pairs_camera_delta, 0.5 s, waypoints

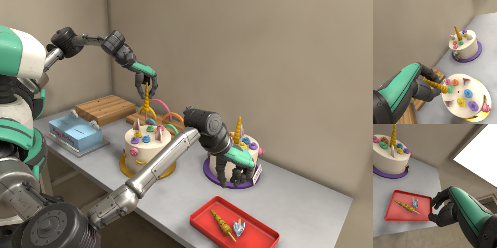R 111 148 737, -6 89 46, 92 -13 38, 16, tips 15 31 125, 24 62 125, 6 62 126, -10 40 66, -21 39 60. L -147 -106 1053, -5 88 48, -85 22 -48, 9, tips 15 -35 124, 24 -58 125, 6 -60 125, -10 -42 58, -21 -41 52. Base. Camera 1553, 6 -89 -46

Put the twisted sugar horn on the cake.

R: position x=+0 y=-1 z=+0 grip=-1 thumb thumb_x=+0 thumb_y=+0 thumb_z=+0 index index_x=+0 index_y=-1 index_z=+0 middle middle_x=+0 middle_y=-1 middle_z=+0 little little_x=+0 little_y=+1 little_z=-1 | L: position x=+7 y=+42 z=+7 rotation rx=-0.4 ry=+2.4 rz=+0.8 grip=-9 thumb thumb_x=+0 thumb_y=-6 thumb_z=-2 index index_x=-1 index_y=+3 index_z=-2 middle middle_x=+0 middle_y=+3 middle_z=-1 ring ring_x=+0 ring_y=+0 ring_z=+1 little little_x=+1 little_y=+0 little_z=+1 | base forward=+1 left=+0 turn_left=+0.0
